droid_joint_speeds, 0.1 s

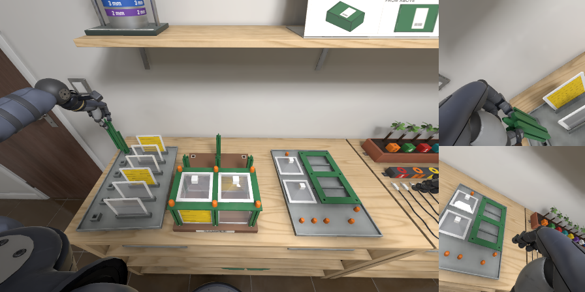R joints 43 99 -32 131 78 -65 41, 421 -370 350, 0 0 -100, 100 0 0, 96, tips 15 -12 123, 21 106 124, 4 106 125, -13 107 122, -28 104 102. L joints 66 88 -65 79 81 -55 14, 508 645 285, 0 0 -100, -94 -35 0, 6, tips 15 -31 124, 15 -61 125, 7 -44 64, -10 -41 57, -21 -40 52. Torso joints 838. Base. Head 18 44. Camera 128 26 694, 68 22 -70, 31 -95 0

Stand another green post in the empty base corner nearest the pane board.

[0.00, -0.02, 0.01, -0.01, -0.01, -0.01, 0.00, 0.00, 0.000, 0.000, 0.000, 0.000, 0.000, 0.000, 0.000, 0.000, 0.000, 0.000, 0.000, 0.000, 0.000, 0.000, 0.000, 0.20, -0.17, 0.22, 0.36, -0.34, -0.48, 0.41, 1.00, 0.000, 0.000, 0.000, 0.000, 0.000, 0.000, 0.000, 0.000, 0.000, 0.000, 0.000, 0.000, 0.000, 0.000, 0.000, 0.000, 0.000, 0.000, 0.00, 0.00, 0.00]
